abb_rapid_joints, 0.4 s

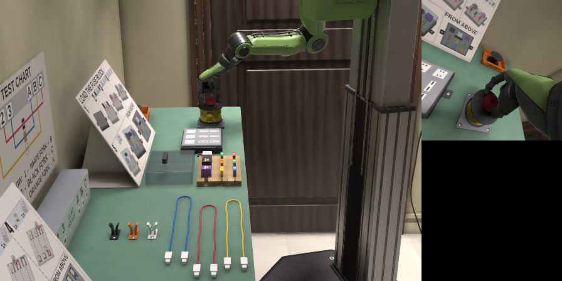R joints -22 27 121 -69 45, 364 -306 893, 0 0 -100, 88 -47 0, 12, tips -5 28 124, 34 65 125, 7 45 69, -10 42 62. Torso joints 835. Base. Camera 768 1626 1527, -19 -91 -37, -98 21 -2
MoveAbsJ [-21.8,27.2,120.6,-68.6,44.9], vmax, fine, tool0;
g_MoveTo 12.1;
Set_thumb [-5.0,27.5,124.4];
Set_index [34.0,64.6,125.1];
Set_middle [6.6,44.6,69.3];
Set_ring [-9.9,41.6,62.2];
Set_torso [834.5];
Set_base [0.0,0.0,0.0];

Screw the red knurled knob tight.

MoveAbsJ [-21.8,27.2,120.6,-68.7,44.9], vmax, fine, tool0;
g_MoveTo 0.0;
Set_thumb [9.1,40.2,124.3];
Set_index [26.0,51.6,122.1];
Set_middle [6.6,44.6,68.5];
Set_ring [-9.9,41.6,62.3];
